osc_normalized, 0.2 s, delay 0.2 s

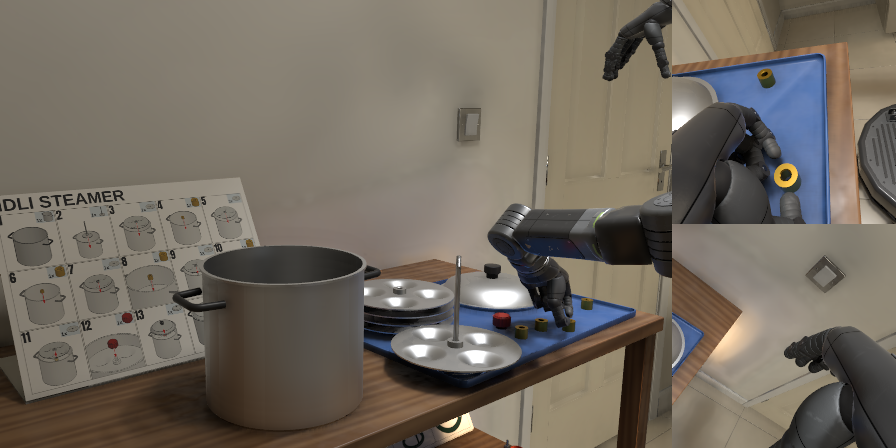R 435 41 459, 0 0 -100, 100 0 0, 96, tips 15 -12 123, 21 106 124, 4 106 125, -13 107 122, -28 104 102. L 372 335 17, -31 -15 -94, -42 91 0, 20, tips 16 -22 107, 17 -71 107, 7 -44 74, -10 -41 66, -21 -39 60. Base. Camera -234 1372 403, 76 -63 -18, -64 -77 0

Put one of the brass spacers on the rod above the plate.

[0.000, 0.000, 0.000, 0.000, 0.000, 0.000, -1.00, 0.000, 0.000, 0.000, 0.000, 0.000, 0.000, 0.000, 0.000, 0.000, 0.000, 0.000, 0.000, 0.000, 0.000, 0.000, 0.000, 0.001, -0.005, 0.000, 0.000, 0.000, 0.57, 0.000, 0.000, 0.000, 0.000, 0.000, 0.000, 0.000, 0.000, 0.000, 0.000, 0.000, 0.000, 0.000, 0.000, 0.000, 0.000, 0.000, 0.000]
